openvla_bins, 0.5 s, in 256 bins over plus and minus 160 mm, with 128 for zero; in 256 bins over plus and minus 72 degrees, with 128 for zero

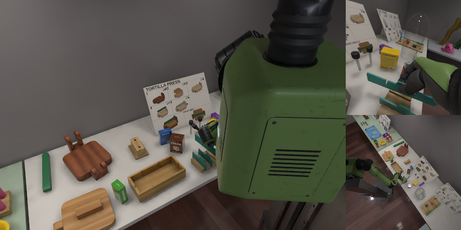R 195 149 1168, -14 60 79, 80 -40 44, 1, tips 15 37 124, 24 52 125, 6 54 125, -10 41 61. Base. Camera 1668, -3 -81 -59

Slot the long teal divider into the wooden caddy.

98 114 96 115 102 86 0 128 128 128 128 128 128 128 128 128 128 128 128 128 128 128
